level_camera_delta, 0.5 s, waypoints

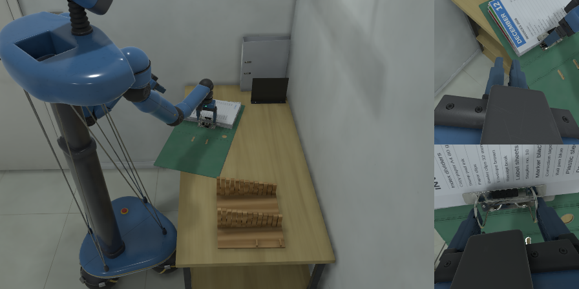R -50 1320 1677, 0 100 1, 98 0 -21, 84. L -295 1155 1722, 56 73 40, 57 1 -82, 13. Base. Camera 2155, 1 67 74, 100 -1 0

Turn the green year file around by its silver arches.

R482500510499466500491 L500500500 B500500500
